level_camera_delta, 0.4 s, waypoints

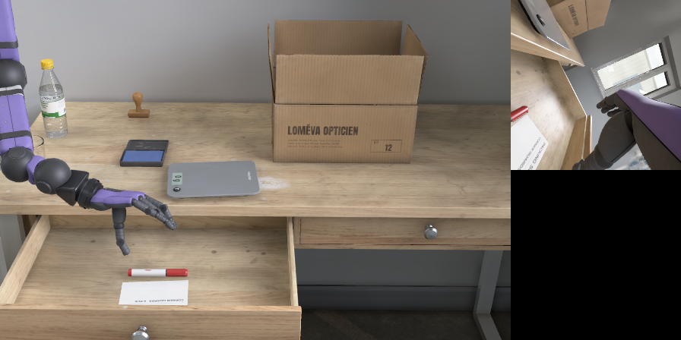R -219 815 1229, 48 78 -41, 88 -45 16, 93, tips 15 -10 122, 21 103 119, 4 105 123, -13 105 119, -28 102 98. Camera 1642, 0 47 88, 100 0 0

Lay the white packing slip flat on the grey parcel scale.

R505592503527500533500t500500500i500500500m500500500r500500500l500500500
